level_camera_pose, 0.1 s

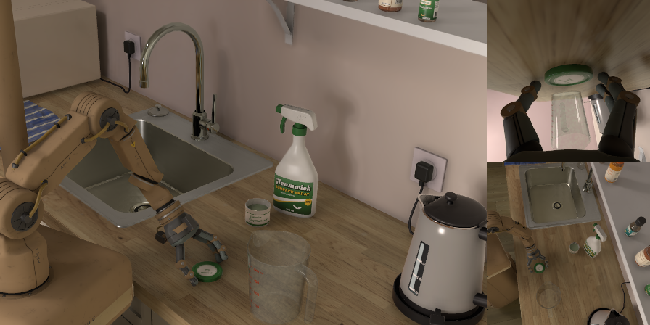R -52 869 1217, 58 74 -33, 57 -7 82, 79, tips 0 -47 122, 10 46 123, -10 46 123. Camera 886, 1 45 89, 100 -3 0
R487717554558574467557493582079t500500500i500500500m500500500

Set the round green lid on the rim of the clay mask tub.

R487718554558575467557492582059t500505500i500494500m500494500
